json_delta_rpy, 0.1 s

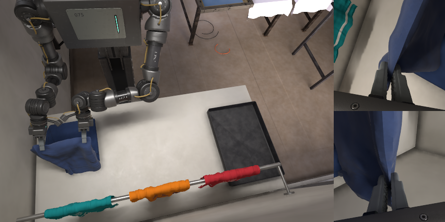R 539 -336 1019, 69 -13 -71, 72 24 65, 8. L 520 -142 1017, 69 -13 -71, -72 -24 -65, 8. Base. Camera 860 160 2089, -39 11 -91, 11 99 7

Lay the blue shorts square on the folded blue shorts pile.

{"right": {"position": {"x": -6.1, "y": -0.7, "z": -6.3}, "rotation": {"roll": 0.1, "pitch": 0.4, "yaw": -0.1}, "grip": 0.04}, "left": {"position": {"x": -6.3, "y": -0.5, "z": -5.4}, "grip": 0.04}}
